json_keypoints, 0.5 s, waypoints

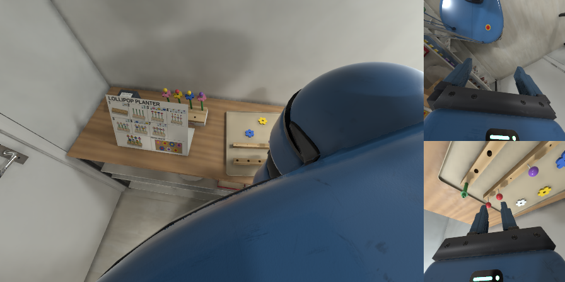R 157 -599 178, 12 -38 -92, 96 30 0, 30. L 137 215 114, 0 0 -100, 0 100 0, 94. Base. Camera 84 -38 864, 41 -29 -87, -58 -82 0
{"right": {"points": [142.5, -553.0, 287.7, 133.5, -606.2, 177.7, 181.1, -591.4, 177.9]}, "left": {"points": [137.4, 215.2, 233.5, 137.3, 272.0, 113.4, 137.1, 158.0, 113.6]}, "base": [0.0, 0.0, 0.000]}

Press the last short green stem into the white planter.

{"right": {"points": [76.5, -591.6, 248.5, 53.5, -643.0, 139.6, 103.3, -641.3, 139.6]}, "left": {"points": [137.3, 215.0, 233.6, 137.2, 271.8, 113.5, 137.1, 157.8, 113.7]}, "base": [-0.1, 0.0, 0.000]}
